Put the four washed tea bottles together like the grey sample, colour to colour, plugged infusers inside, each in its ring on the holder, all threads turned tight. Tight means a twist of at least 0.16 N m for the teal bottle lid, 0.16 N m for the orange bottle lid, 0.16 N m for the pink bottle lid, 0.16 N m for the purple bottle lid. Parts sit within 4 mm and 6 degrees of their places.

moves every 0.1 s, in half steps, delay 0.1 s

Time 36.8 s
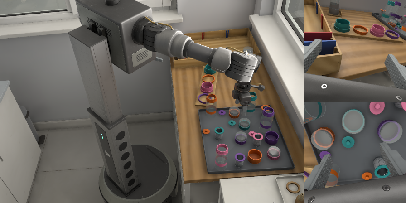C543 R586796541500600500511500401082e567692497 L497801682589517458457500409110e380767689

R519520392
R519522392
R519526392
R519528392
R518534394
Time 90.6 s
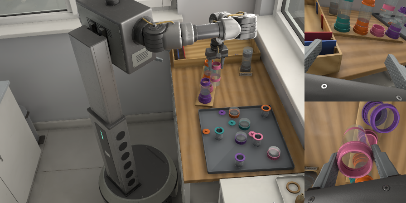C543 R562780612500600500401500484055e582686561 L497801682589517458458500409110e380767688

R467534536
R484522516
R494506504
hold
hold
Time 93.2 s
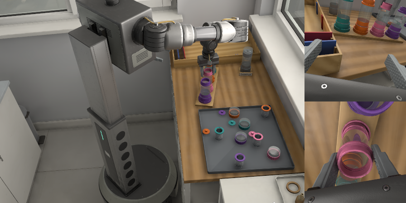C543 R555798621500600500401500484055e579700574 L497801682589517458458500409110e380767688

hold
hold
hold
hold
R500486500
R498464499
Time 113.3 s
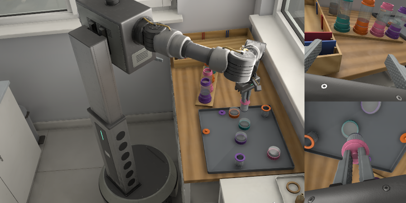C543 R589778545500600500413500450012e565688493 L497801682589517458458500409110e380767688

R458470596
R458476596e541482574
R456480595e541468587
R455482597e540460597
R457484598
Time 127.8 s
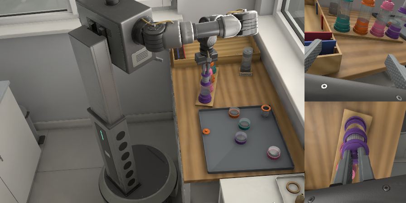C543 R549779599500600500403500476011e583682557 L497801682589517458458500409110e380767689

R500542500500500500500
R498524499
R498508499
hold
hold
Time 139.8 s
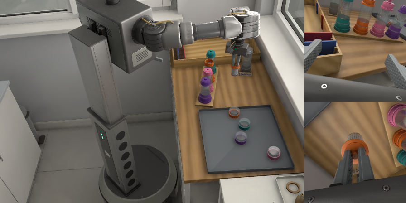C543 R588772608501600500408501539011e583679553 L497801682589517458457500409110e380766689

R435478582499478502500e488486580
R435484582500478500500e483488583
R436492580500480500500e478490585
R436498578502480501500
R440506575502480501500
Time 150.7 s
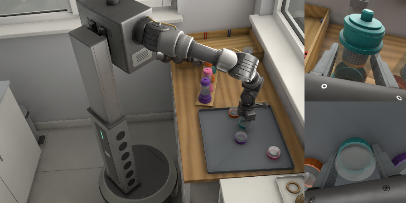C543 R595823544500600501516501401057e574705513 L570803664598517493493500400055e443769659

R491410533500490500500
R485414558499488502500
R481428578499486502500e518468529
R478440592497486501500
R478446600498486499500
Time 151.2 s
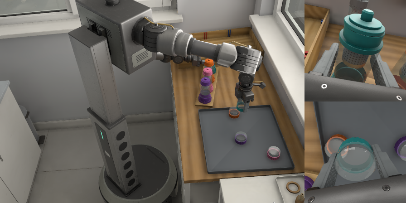C543 R591802558500600501526501403057e575694511 L569803664598516493493500400055e442770659

R477452602500486500500
R475456601500486500500
R473462601499486502500
R474464605500486500500
R476470606500486500500
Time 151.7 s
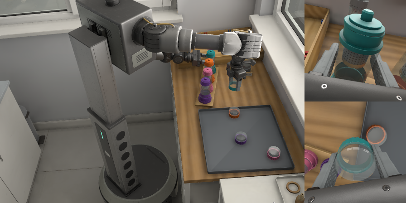C543 R584790585500600500538500408057e581690530 L569803664598516493493500400055e442770659

R475472608500486500500e509486600
R473474607502486501500e505482605
R474474605502486501500
R473478607500486500500
R473480607500486500500
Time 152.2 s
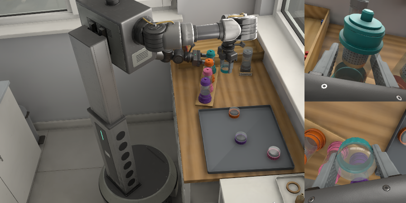C543 R578782614499600500550501413057e583687557 L569803665598516493493500400055e442769659

R473484609500486500500
R475486608501486498500
R473490609503486499500
R473494609502486501500
R473502607500486500500
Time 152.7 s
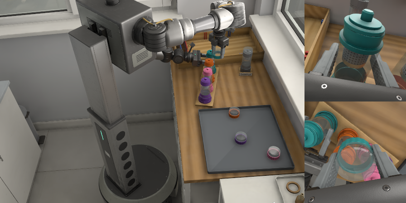C543 R570779644499600501561501421057e576686585 L569803665598516493493500400055e442769659

R476510599501488498500
R481524578501490498500
R488532551503492499500
R494522525502494501500
hold
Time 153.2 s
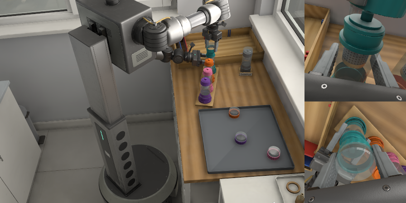C543 R565784665500600500569501427057e563690607 L569803665598516493493500400055e442769659

hold
hold
hold
hold
hold
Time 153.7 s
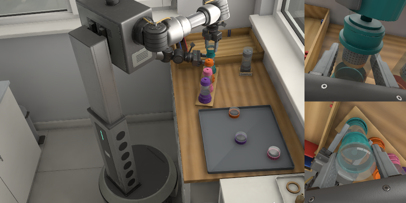C543 R565784665499600501569501428057e562691609 L569803665598516493493500400055e442769659

R498500499
hold
hold
hold
R502512501
R502524501500494500500
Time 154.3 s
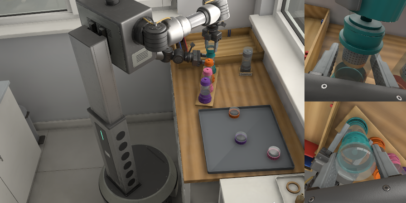C543 R565785665499600501569501428057e562691609 L569803665598516493493500400055e442769659

R500522500500458500500
R499508502501418498500e492480510
R499502502501400498500
R498500499501398498500
R498502499502398501500
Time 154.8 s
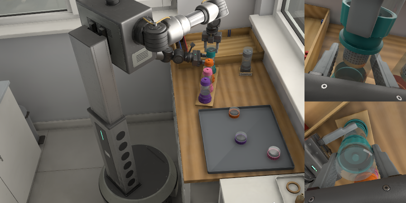C543 R565789665500600500598500479057e560689611 L569803665598516493493500400055e442769659

R498504499500396500500e496490507
R500504500500396500500e497500503
R499502497500398500500e503506499
R498502499502396501500e503500499
R499502497502396501500e503500499
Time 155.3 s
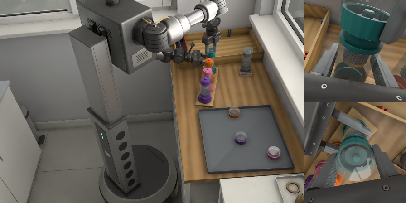C543 R565789665499600500573500569057e559687612 L569803665598516493493500400055e442770659

R499504497500398500500
R500504500501404498500
R500506500501438498500
R500506500500486500500
R500504500500542500500
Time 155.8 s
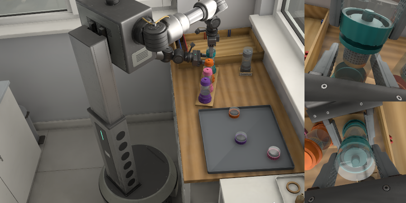C543 R565791665500600500507500600057e558685613 L569803665598517493493500400055e443769660

R500504500500588500500
R500504500500610500500
R502504501500612500500
R501504503502614501500
R502504501502614501500
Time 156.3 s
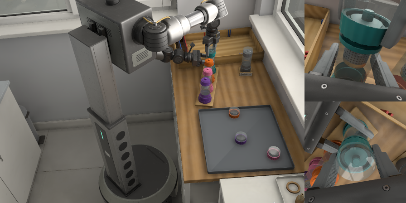C543 R565791665499600500578501562057e559690612 L569803665598516493493500400055e443769660

R502504501500614500500
R502504501500614500500
R502504501501612498500
R502504501501614498500
R502504501501616498500e503510492
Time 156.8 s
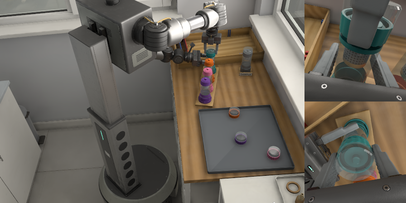C543 R565791665499600500593501465056e560698610 L569803665598516493493500400055e443769660

R503502499501612498500e504498495
R503502499501614498500e503502497
R503502499500614500500e503504499
R503504499500612500500e502504501
R501502498501614498500e503500497
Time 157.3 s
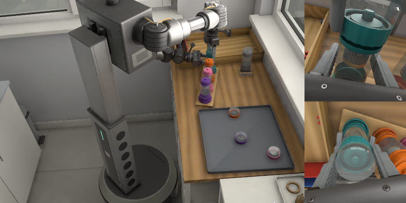C543 R565791665499600500517500401056e561699609 L569803665598517493493500400055e443769660

R501502498499614497500e500498500
R501504498498612499500e499504497
R501504498500612500500e503504499
R500502500500612500500e502500501
R500502500498614499500
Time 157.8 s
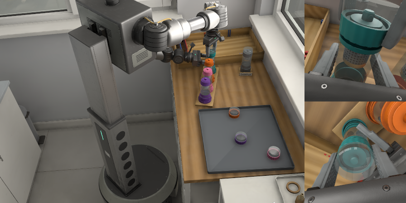C543 R565791665499600501423500436056e561699608 L569803665598516493493500400055e443769660

R498502499498612499500e498504499
R498504499500612500500e501496503
R500502500500612500500e500500500
R500502500500610500500e500504500
R500504500500612500500
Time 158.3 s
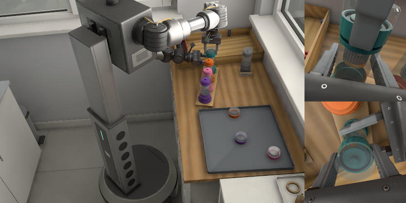C543 R565791665499600501406499533056e561699608 L569803665598517493493500400055e443769660

R500504500500612500500
R500502500500606500500e499520497
R500502500500566500500
hold
hold
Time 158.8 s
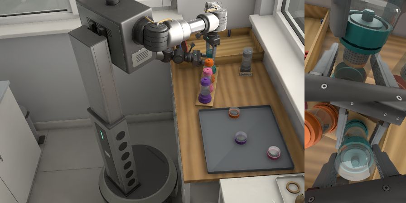C543 R565791665500600500459500591056e561703608 L569803665598517493493500400055e443769660

hold
R500502500500500500510
hold
hold
hold
R498500499500474500500
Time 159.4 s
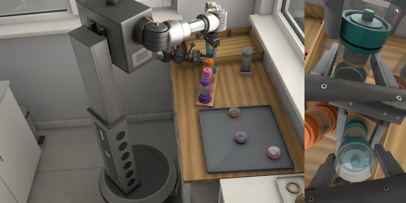C543 R565792665500600500459500591066e560703608 L569803665598516493493500400055e442769659

R498500499500432500500
R500498500500404500500e501466504
R502498501500394500500
R501498498500392500500
R501500498502392501500
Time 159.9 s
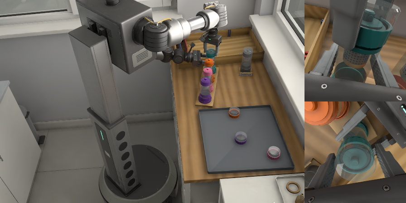C543 R565792665500600500413500550066e560698609 L569803665598516493493500400055e442769659

R502500501502394501500
R500500500500392500500
R499498502501392498500e493470508
R498498499501392498500
R498498499500392500500
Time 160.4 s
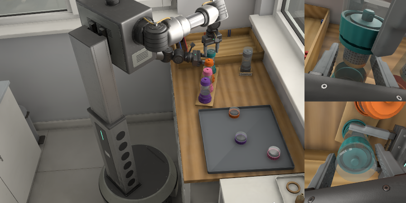C543 R565792665499600500411500454066e560692611 L569803665598517493493500400055e442769659

R500500500500392500500e496494505
R502500501502394501500e503504499
R500500500502394501500
R500500500501392498500e499498502
R497498501501392498500e501504498
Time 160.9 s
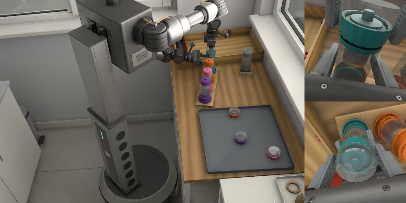C543 R565792665499600500492500400066e559689612 L569803665598517493493500400055e442770659

R498500499500416500500
R501500498500460500500
hold
hold
R498498499500500500481
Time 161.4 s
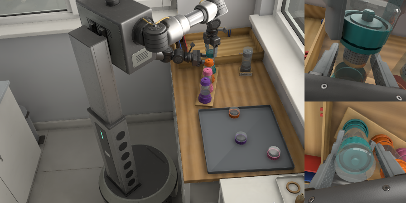C543 R565792665500600500548500412066e559689612 L569803665598517493493500400055e442770659

hold
hold
R500500500
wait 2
R500500500500524500500
R500500500500562500500
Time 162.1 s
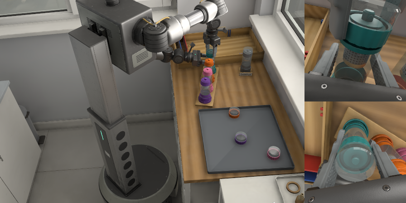C543 R565792665500600500548500412057e559689612 L569803665598517493493500400055e442770660

R500500500500590500500
R500500500500600500500
R500500500500600500500
R500500500500600500500
R500500500500600500500
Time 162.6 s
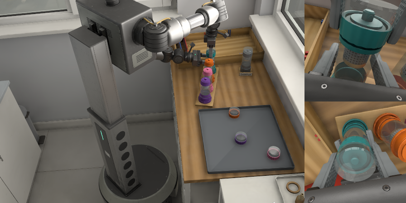C543 R565792665500600500473500404057e560695610 L569803665598516493493500400055e442770660

R500500500500600500500
R500502500500600500500
R500500500500600500500e501508498
R500500500500600500500e501498498
R499500502500600500500e499496502
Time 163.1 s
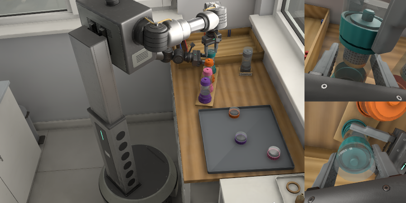C543 R565792665499600500407499464057e561700609 L569803665598517493493500400055e442770659

R499500502500600500500e500498500
R500500500501600498500e503498499
R500500500501600498500e503500499
R500500500500600500500
R502500501500600500500
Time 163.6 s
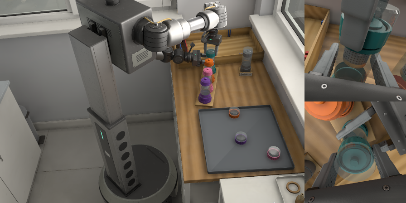C543 R565792665499600500415499553057e561700609 L569803665598516493493500400055e442769660

R502500501500600500500
R500502500501578498500
R500500500501538498500
R500500500
hold
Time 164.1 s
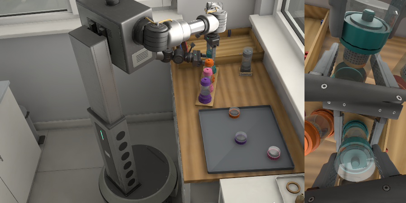C543 R565792665499600500472499596057e560704608 L569803665598516493493500400055e443769660

hold
R500500500501500498510
R500500500501500498509
hold
R500500500500500500500
R500500500500476500500
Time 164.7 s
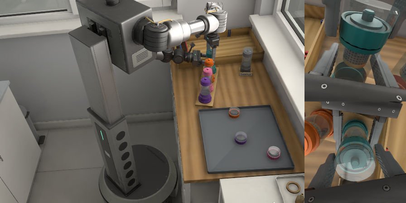C543 R565792665500600501472499596066e560704608 L569803665598516493493500400055e442769659

R500500500500434500500e501480504
R500498500500404500500
R498498499501392498500
R498500499501392498500
R500500500500392500500
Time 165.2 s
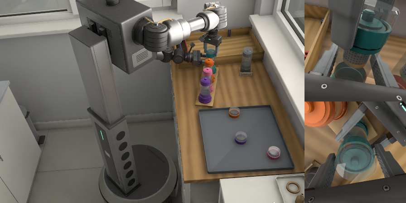C543 R565792665500600500415500553066e561700609 L569803665598516493493500400055e442770659

R500498500500394500500e497472508
R500500500500392500500
R500500500500392500500
R498500499502392501500
R498498499502392501500e496468505
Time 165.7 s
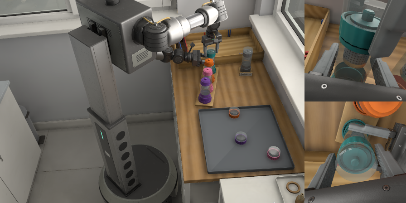C543 R565792665500600500409500458066e560694611 L569803665598516493493500400055e442769659

R500498500501392498500e495478509
R500498500501392498500
R500500500500392500500e497498501
R500500500500392500500e499502497
R498500499500392500500e500502500
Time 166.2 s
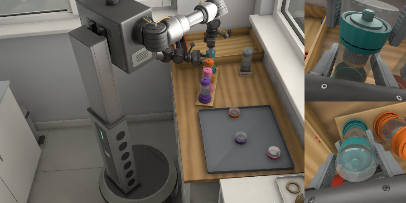C543 R565792665499600500487500401066e559689612 L569803665598516493493500400055e442769659

R501500498500390500500e498498499
R500498500502392501500e502498501
R500500500502416501500
R498500499501458498500
hold
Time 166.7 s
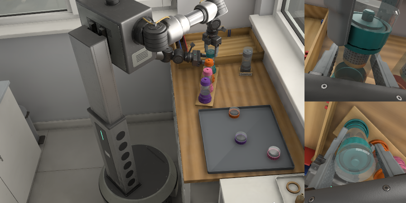C543 R565792665499600500569501427066e559689612 L569803665598516493493500400055e442769659

R500500500500500500500
R500500500500502500481
hold
R498498499500500500500
hold
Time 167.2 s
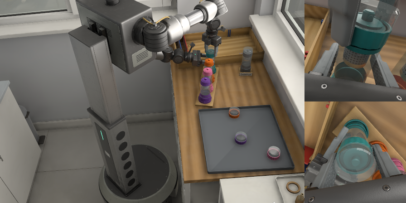C543 R565792665500600500569500428058e559689613 L569803665598516493493500400055e442769659

hold
R500500500
R500500500500522500500
R500500500500562500500
R500500500499590502500
R500500500499598502500
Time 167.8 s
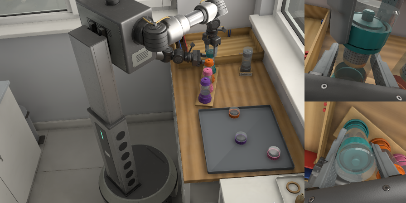C543 R565792665500600500553500415057e559690612 L569803665598516493493500400055e442769660

R500500500500600500500
R498500499500600500500
R498500499500600500500
R500500500500600500500
R500500500500598500500
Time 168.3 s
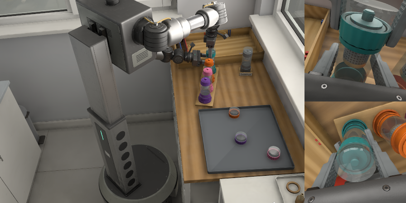C543 R565792665500600500463500407057e560697610 L569803665598516493493500400055e442769660

R500500500502598501500e505510497
R500500500500600500500
R499498502500602500500e501500498
R499500502501600498500e501496496
R499500502501598498500e501498496
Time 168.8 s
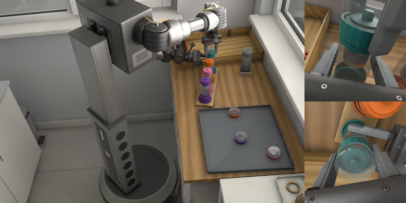C543 R565793665499600500403499474057e560701609 L569803665598516493493500400055e442770660

R502500501500600500500e501498498
R502500501500600500500e501498498
R502498501501600498500e503500499
R500500500501600498500
R500500500501578498500
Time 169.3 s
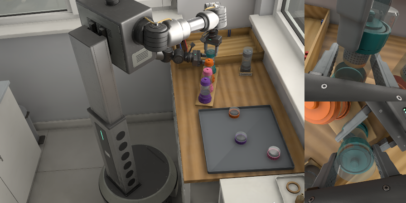C543 R565793665499600500422499562057e560700609 L570803665598516493493500400055e443769660

R502500501501538498500
hold
hold
R502500501501502498500
R502500501501502498516 L498500499500498500521
hold
